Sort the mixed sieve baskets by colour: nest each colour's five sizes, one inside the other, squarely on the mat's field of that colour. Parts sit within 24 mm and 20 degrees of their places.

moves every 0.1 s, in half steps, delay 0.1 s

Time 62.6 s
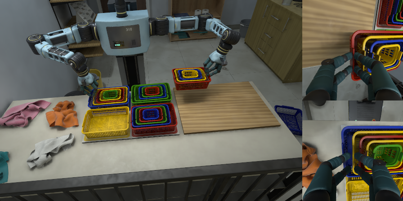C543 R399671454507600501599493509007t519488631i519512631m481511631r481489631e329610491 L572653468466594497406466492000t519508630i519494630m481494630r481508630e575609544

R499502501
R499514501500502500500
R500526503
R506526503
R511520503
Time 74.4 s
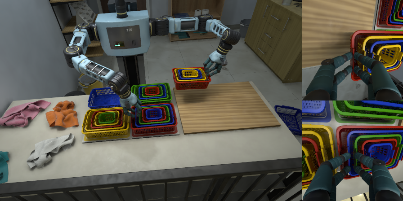C543 R468673412523597502597477507007t519488631i519511631m481512631r481488631e393612457 L572653468466594497406466492000t519507630i519493630m481493630r481507630e575611544

R491488503498500527500
R491492503498500518500
hold
hold
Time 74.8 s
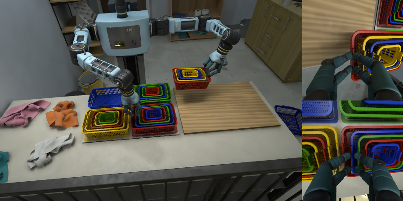C543 R466671412509600501599491507007t519488631i519511631m481512631r481489631e400609457 L572653468466594497406466492000t519507630i519493630m481493630r481507630e575611544

hold
hold
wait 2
R497514503
R499528501
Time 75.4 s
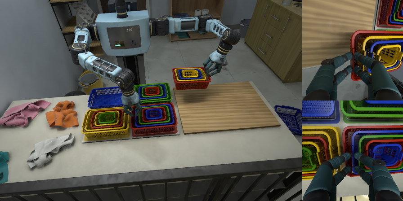C543 R466671412507600500599493507007t519488631i519511631m481512631r481489631e401609458 L572653468466594497406466492000t519507630i519493630m481493630r481507630e575611544

R503530503
R508522503e520508503
R506516503
R500514503
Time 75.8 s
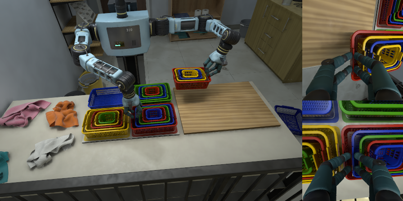C543 R467675412507600501599493507007t519488631i519511631m481512631r481489631e402611458 L572653468466594497406466492000t519507630i519493630m481493630r481507630e575611544

R497516503
R501516504 Li500525486m500528483
R503512503
hold
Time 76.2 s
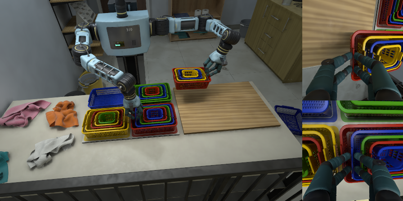C543 R467677412507600501599493507007t519488631i519511631m481511631r481489631e403611458 L572653468466594497406466492000t519507630i519493630m481493630r481507630e575610544

hold
hold
Rt500504500i500495500m500495500r500505500
hold
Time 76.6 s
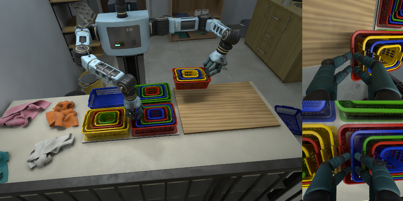C543 R468678412507600500599493507006t519489631i519511631m481511631r481489631e403612458 L572653468466594497406466492000t519507630i519493630m481493630r481507630e575610544

Rt500505500i500495500m500495500r500501500
Rt500503498i500494497m500494497r500506497
Rt500512494i500481490m500481490r500520489
Rt500520488i500470480m500471480r500531479
Rt500522487i500468477m500468478r500534477
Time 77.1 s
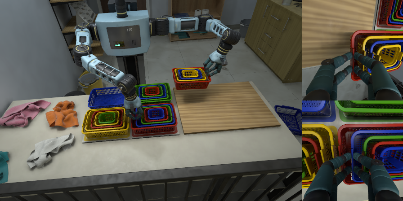C543 R468678412507600500599493507000t519492630i519507631m481507630r481493630e403612458 L572653468466594497406466492000t519507630i519493630m481493630r481507630e575610544

R497492503500498489500m500469478
R494484503501498477500r500532478
R493476501501500469500t500520488
R491472503502500468500
R491472503504500469500
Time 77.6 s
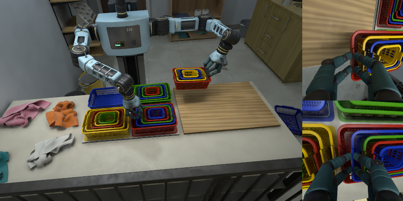C543 R468677412515599501599485508000t519493629i519507630m481507630r481493630e398612457 L572653468466594497406466492000t519507630i519493630m481493630r481507630e575610544

R494468503504500469500
R494452503504500466500t500519489m500467476
R493434501503500465500e439494502 L496498498
R493412501501500472500t500518491i500467476r500529480e450478503 L476496484
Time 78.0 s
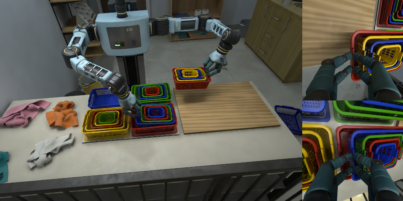C543 R467672412531595502595469507000t519494629i519508631m481508631r481494629e389613457 L572653468466594497406466492000t519507630i519493630m481493630r481507630e575610544

R490402504i500466475e470464500 L453496465
R475410515 L428496441499500499500
R454426530 L409498423
R422452548 L397496413
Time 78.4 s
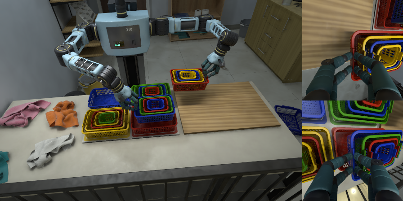C543 R466659412542591502591458507000t519494629i519508631m481508631r481495629e382609457 L567653463466594497406466492000t519507630i519493630m481493630r481507630e575610540

R397470563 L391496410
R380484574 L390494409
R374492582t500517490m500466474e367500556 L387496406
R377496588e375502565 L383496404499500501500t500478488m500532481r500467471
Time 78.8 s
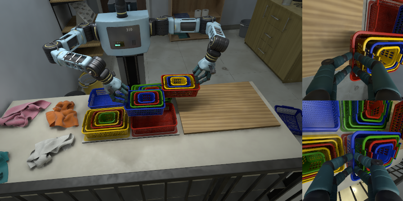C543 R453653419542591501591458506000t519495629i519508632m481507631r481493630e365606461 L552653450468595498406468493000t518508630i519493630m481490631r481505629e575608527

R378500589e382502575 L383498404t501477487i500524487m500535479r500470473
R375500586t500515492i500464473m500467475r500531482e384510587 L386498404497498500500m500538477r500478481
R373500584503496497500i500463471r500529483e394508597 L388498407t501477486i500525486m500538475
R370500583e397508610 L388502407i500526485e443490392
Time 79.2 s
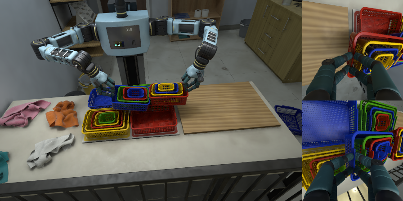C543 R434652432542591501591458507000t519495628i519509632m481508631r481495628e346606472 L535653435468595498406468493000t518508631i519493631m481488632r481498625e570606510

R370502583 L393510412
R371506582i500465473m500465474r500528483 L410516425i500527484m500534477
R376514581 L433522443
R397520569 L459516465
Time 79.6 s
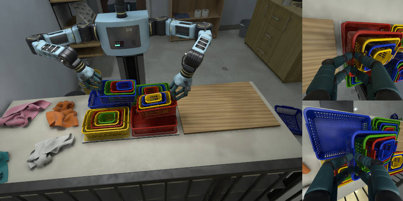C543 R414652444543590502590457507000t519495628i519509632m481508632r481495629e330608490 L519654421468595498405468493000t518508631i519493630m481492631r481501626e562605494

R422524554 L479510484
R452518534t500515493i500464472m500465473r500527483 Lm500532478r500475480
hold
R488504508
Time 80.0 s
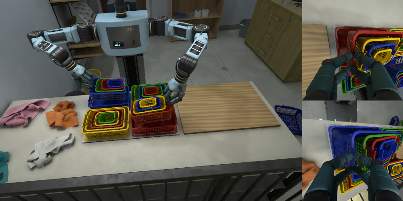C543 R400656453543590502590457507000t519495628i519508632m481508632r481495629e323609506 L514656416468595497405468493000t518508631i519493630m481492631r481501626e558606490

R496500504 Lm500532477r500476482
hold
hold
hold
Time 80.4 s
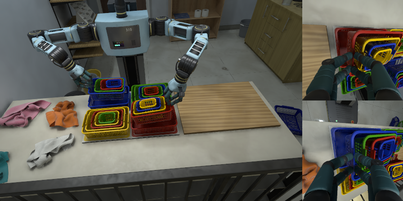C543 R399656454542591503590457507000t519495629i519508632m481508632r481495629e322609507 L514657416468595497405468493000t518508631i519493630m481493631r481501627e558606490

Rt500515493m500465472r500527484
hold
R501500501 L503498503m500531479r500476483
R504500502 L504498502
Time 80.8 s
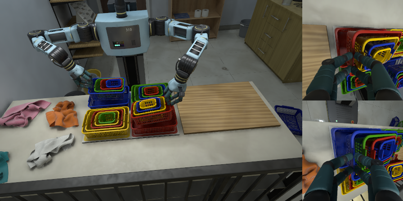C543 R399656454542591503590458507000t519495629i519508632m481508632r481494629e322609507 L514656416468595497405468493000t518508631i519494630m481493630r481501627e558606490

Ri500464471
R503498503
hold
Rt500514493m500464471r500526485
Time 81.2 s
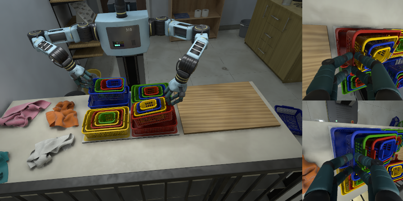C543 R399657454542591503590458507000t519495629i519508631m481508631r481494629e322609507 L514657416468595497405468493000t519508631i519494630m481494630r481502627e558606490

R500498503500500497500 Lt500476485m500529480r500476484
hold
R498512504500500494500 L501510507m500528479r500474481
R497538506499500487500 L504534513
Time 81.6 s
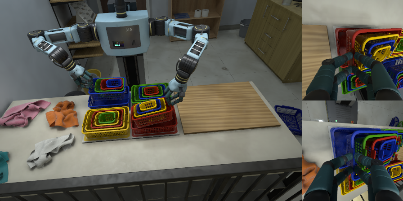C543 R399657454543590503590457507000t519495629i519508631m481508631r481494629e322609507 L514657416468595497405468493000t519508631i519494630m481496629r481503628e558606490

R497564506498500489500 L504562513499502499500
R498582504497500494500 L504582510500502497500
R500580503496500507500 L500586503500500489500
R501566504497500517500 L500578497501500480500
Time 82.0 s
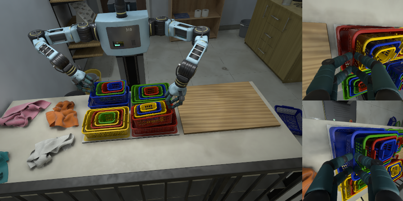C543 R399666454546589502588453508000t519495629i519508631m481508631r481494629e322610509 L515666417470595497405469494000t519508631i519494630m481495630r481503628e559608491

R503546503496500525500 L497562494502500470500
R504534504498500530500t500514494i500463471m500464470 L496548496503500462500
R506526503498500532500 L494532497501500463500t500487494i500515493m500516491r500486492
R506522503497500535500i500463470r500526486 Lt500501501i500501500m500501500r500500501
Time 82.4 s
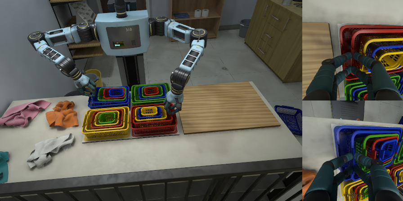C543 R399674454534594501594466508000t519494629i519508631m481508631r481494630e323612505 L515675416484599499401484493000t519506630i519492631m481494630r481502627e555610487

R507518502496500537500e527502439 Lt500504501i500499499m500499500r500503501
R508514500496500539500e529496434 Lt500506500i500498498m500499499r500506502
R507510502496500534500t500508496i500480488m500480488r500515493e529496443 L504506504499500493500t500507500i500496499m500498499r500508503
R506506500498500524500t500501499i500501500m500501500r500501499 L506498503499500484500i500495500m500497500r500512505
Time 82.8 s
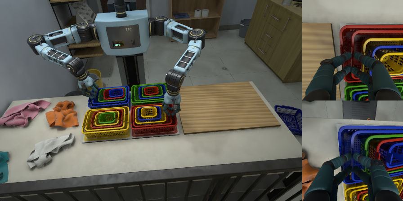C543 R400678455515599500598485509000t519493630i519506630m481506630r481493631e327612496 L514677416493600499400493493004t519511631i519490631m481489631r481503626e552610484

R503502500t500499499i500503500m500503500r500499499 L508494503501500475500r500515506
Rt500497499i500505500m500505500r500497499 L511492503501500466500r500516506
R499496501498500507500t500496500i500504500m500504500r500496499 L514494503501500469500m500498500r500516506
R496488501497500514500 L517496503r500516505
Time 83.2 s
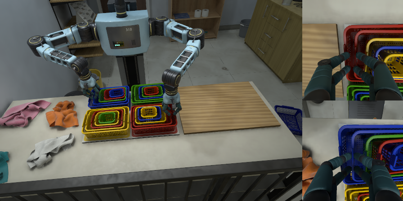C543 R400678454507600499599493509004t519490630i519510631m481511631r481490630e329612491 L516676416505600500400505493013t519515631i519486631m481487631r481510629e550608482

R493482501498500524500i500504500m500503500r500497500 L518486505500500492500m500499500r500514505
R492482500496500531500t500498501m500502500r500498501 L515468505498500507500t500499500r500512504
R487486498498500530500 L500460506499498517500t500496499i500505499m500504499r500497500
R482490501498500521500 L473466506498498524500t500489496i500516494m500515494r500479492e511490509
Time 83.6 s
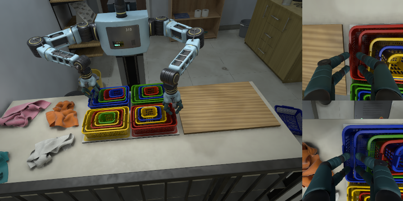C543 R398676454495600498599505509011t519487630i519515631m481514631r481487630e331612488 L518673416509600500401509493013t519515631i519486631m481486631r481523634e550607482

R479482501500500508500 L453480508498496524500t500483492i500525487m500524488r500467484
R480462502502500493500 L445492508499496523500t500499500i500502500m500501500r500493498
R491452487500500486500t500501500i500497499m500498499r500502499 L454500507499498517500t500497499i500505498m500504499r500493497
R504454461502500484500t500506498i500490497m500490497r500510497 L472502505t500503502i500497502m500496502r500502501
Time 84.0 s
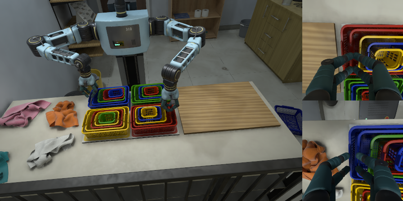C543 R395673454491600498599509509012t519487631i519515631m481514631r481486631e332610487 L512670417497600499400497491000t519508629i519495628m481494628r481508629e552606484

R518466426502500487500i500489496m500489496r500511496 L486500502498500507500t500503502i500494503m500494503r500504502
R529480393502500490500t500501500i500499500m500499500r500501500
R534488370502502490500t500504499i500494498m500494498r500506498 L499500501m500496502
R537494358502502490500t500499501i500502501m500501501r500499501
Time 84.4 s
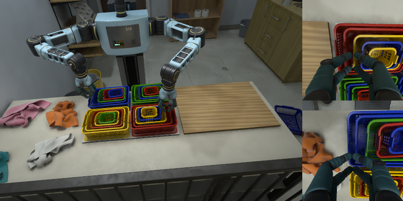C543 R398668442498600499600502509001t519491630i519508629m481508629r481493629e333609485 L509670417493600499401493491005t519511631i519490631m481489631r481510630e551606483

R539500354500502489500t500497501i500504502m500503502r500496502 Li500499500
R539506354500502489500m500504502r500495502e583506425
R535512368499502490500e581506435
R529516393497502491500
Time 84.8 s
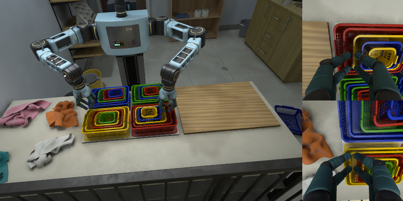C543 R404668420504600502600496508006t519489630i519511630m481510631r481490631e344610473 L509670417493600499401493491006t519511631i519489631m481489631r481511631e552606484

R519516427497500494500
R508512459
hold
R500502494
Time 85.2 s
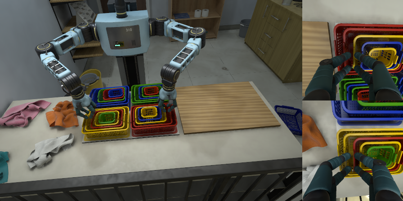C543 R407670408507600501599493508007t519488631i519511631m481511631r481489631e353611466 L509670417493600499401493491006t519511631i519489631m481489631r481511631e552607484

hold
hold
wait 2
R504514502 L496514501501500499500
R507526499 L492526500503500500500
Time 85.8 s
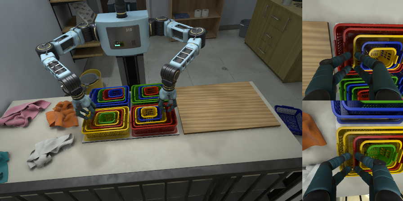C543 R407670408507600501599493508007t519488631i519511631m481511631r481489631e354611466 L509670417493600499401493491006t519511631i519489631m481489631r481511631e552607484

R513528499500502500500 L487528498
R516520502 L487522498
R510514502 L494516500
R503514503 L500514503
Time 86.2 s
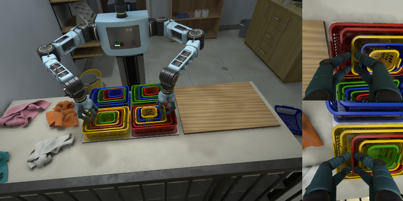C543 R409674407507600501600493507007t519488631i519511631m481511631r481489631e355613465 L507674417493600500401493491006t519511631i519489631m481489631r481511631e550608482

R500516503 L503516503
R500518503 L503516503
L500512503
hold
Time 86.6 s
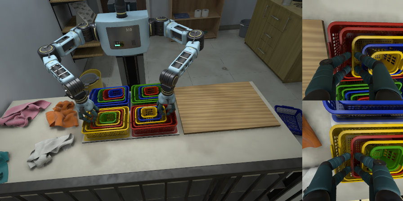C543 R409677407507600501600493507007t519488631i519511631m481511631r481489631e356614465 L508677417493600500401493491006t519511631i519489631m481489631r481511631e550610482

hold
R500500503
Rt500504500i500496500m500496500r500505500 Lt500495500i500505500m500505500r500496500
hold
Rm500496500 Lt500495500i500505500m500505500r500496500
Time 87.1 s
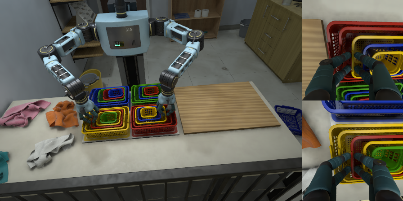C543 R409678407507600501600493507006t519489631i519511631m481510631r481489631e356614465 L508677417493600500401493491005t519510631i519489631m481489631r481511631e550610482

Rt500499500m500501500r500499500 Lt500499500i500501500m500501500r500499500
Rt500508497i500488495m500487494r500513494 Lt500490495i500514493m500514493r500487494
Rt500516492i500476486m500475485r500526485 Lt500482490i500527484m500526484r500475485
Rt500523487i500468478m500467477r500534476 Lt500476485i500534475m500534476r500467477
R500490503500500494500t500521487 L500492503499500501500t500478486i500533476r500469478
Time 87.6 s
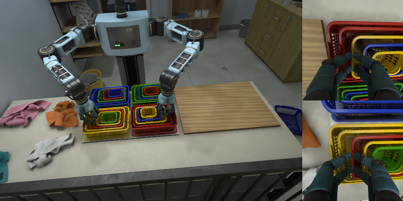C543 R409678407507600501600493507000t519493630i519507630m481507630r481493631e356614465 L508678417493600500401493491000t519507631i519493631m481493631r481507630e550610482

R499480501500500489500r500532477 L500482503498500504500
R497468503501500483500 L501468501498500507500e504486504
R497456503501500480500t500519489i500469478 L501456501498500510500
R497440503501500480500r500531478 L501440501498500510500
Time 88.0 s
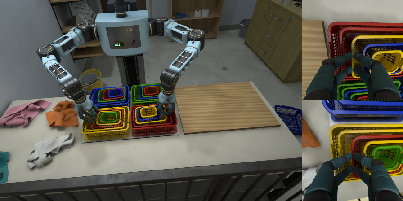C543 R409675407513599501599487507000t519494629i519507630m481507630r481494630e354614466 L508675417491600500401491491000t519507630i519493630m481493630r481507630e551609483

R497424503502500482500 L500424503500500508500
R497408503 L500408503
R503402503500500492500 L503400503
R521412505 L524412505500500503500
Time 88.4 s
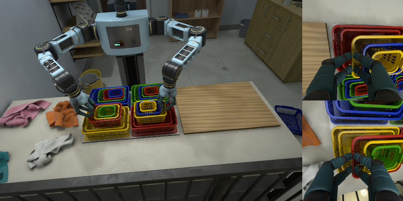C543 R409663407521598501598479507000t519494629i519507630m481507630r481494630e351611468 L508663417487599499401487491000t519507630i519493630m481493630r481507630e552605484

R548432507 L549432506
R582456508e549476473 L585456508
R609474511e566484465 L612476508e533498535
R626486511e579488462 L630488510e533498535
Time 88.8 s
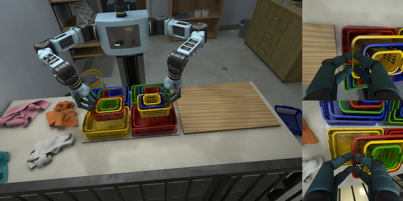C543 R416654408522598501597478507000t519494629i519507630m481507630r481494630e354607466 L515653417486599499401486491000t519507630i519493630m481493630r481507630e555602487

R633492513e588492462 L637492509
R634496514 L637496512
R632498516 L637496512
R632498516 L637498512
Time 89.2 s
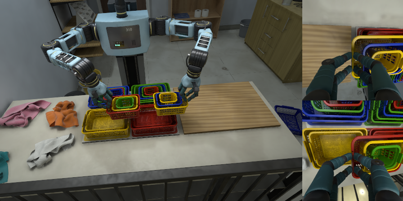C543 R437652409522598502597478507000t519494629i519507630m481507630r481494630e366605460 L536652418486599499401486491000t519507630i519493630m481493630r481507630e560602493

R634500514 L634498511
R634504514500498497500 L614498511500502500500
R628508514e618500494 L587498509
R609514513 L554498507
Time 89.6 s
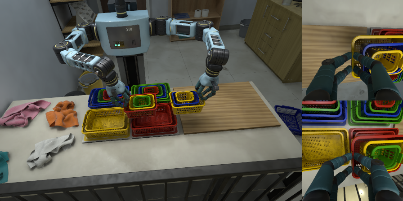C543 R458653411521598502597478507000t519494629i519507630m481507630r481494630e383605457 L556652419486599499401485492000t519507630i519493630m481493630r481507630e563603497

R582516511
R548512507t500518490i500468477m500467477 L508496503
L500496503
hold
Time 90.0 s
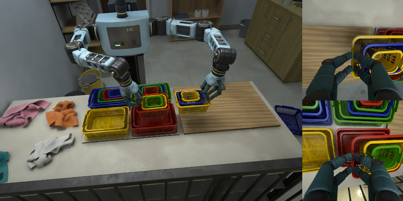C543 R471655412522598502597478508000t519494629i519507630m481507630r481494630e396606457 L562652420486599499401486492000t519507630i519493630m481493630r481507630e563603497

hold
R500498503
hold
Lt500479487i500532477r500468477
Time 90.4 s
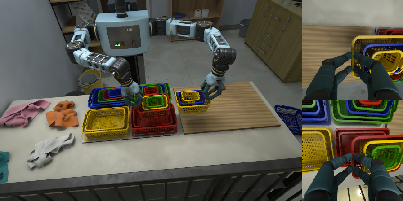C543 R471656412522597502597478508000t519494629i519507630m481507630r481494630e397606457 L562652420486599499401486492000t519507630i519493630m481493630r481507630e563603497

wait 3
R496498504
R493496504 L494496503
hold
hold
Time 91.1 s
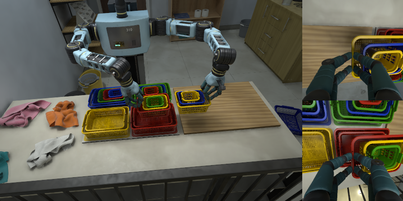C543 R471656412522597502597478508000t519494629i519507630m481507630r481494630e397606457 L562652420486599499401486492000t519507630i519493630m481493630r481507630e563603497

hold
R497498503
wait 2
R497524503499502501500
R497552503498502504500
R497578503497502506500i500468476m500467476r500530479
